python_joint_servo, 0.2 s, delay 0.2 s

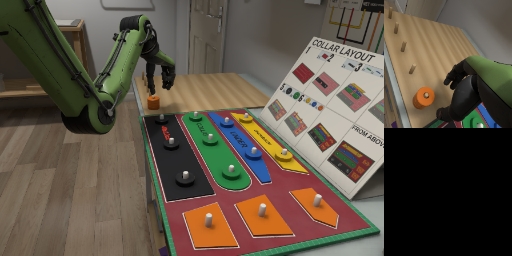R joints 15 12 111 -91 19, 537 -243 89, 0 0 -100, 95 -31 0, 48, tips 15 15 124, 24 78 125, 6 78 125, -10 40 65. Torso joints 712. Base. Camera -275 -618 397, 85 27 -45, 32 -95 3
arm.servo_j([0.267, 0.205, 1.935, -1.587, 0.325])
arm.gripper.move(0.048)
arm.move_thumb(0.015, 0.015, 0.124)
arm.move_index(0.024, 0.078, 0.125)
arm.move_middle(0.006, 0.078, 0.125)
arm.move_ring(-0.010, 0.040, 0.065)
torso.move(0.712)
base.move(0.000, 0.000, 0.000)

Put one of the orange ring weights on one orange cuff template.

arm.servo_j([0.273, 0.142, 1.931, -1.571, 0.233])
arm.gripper.move(0.049)
arm.move_thumb(0.015, 0.015, 0.125)
arm.move_index(0.024, 0.079, 0.125)
